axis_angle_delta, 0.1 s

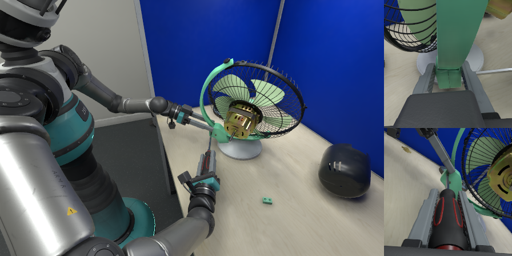R 425 -111 77, 44 90 -1, 76 -37 54, 30. L 496 38 90, 83 -43 -35, -46 -89 0, 38. Camera 256 -515 507, 22 78 -58, 95 -30 -3

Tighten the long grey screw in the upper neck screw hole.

right position: 0.3 0.5 0.4; rotation: 0.48 0.88 -0.04 31.0; gripper: 0.0
left position: -0.2 -0.3 0.0; rotation: -0.67 -0.18 -0.72 0.5; gripper: 2.6
